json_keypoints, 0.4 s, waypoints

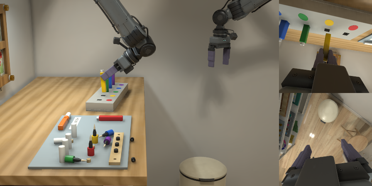R 80 -250 140, 0 0 -100, -17 -99 0, 94. L 330 238 120, 66 43 -61, -55 84 0, 16. Base. Camera -761 1309 437, 63 -74 -25, -76 -65 0
{"right": {"points": [80.1, -250.2, 259.5, 90.1, -193.8, 139.7, 70.7, -306.1, 139.4]}, "left": {"points": [250.5, 186.1, 193.9, 320.1, 253.0, 120.4, 339.9, 222.7, 120.4]}, "base": [0.0, 0.0, 0.000]}

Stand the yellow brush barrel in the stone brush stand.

{"right": {"points": [80.0, -250.1, 259.5, 90.0, -193.5, 139.7, 70.6, -305.9, 139.2]}, "left": {"points": [250.3, 179.4, 177.9, 325.7, 246.7, 111.3, 342.6, 220.6, 111.3]}, "base": [0.0, -0.1, 0.000]}
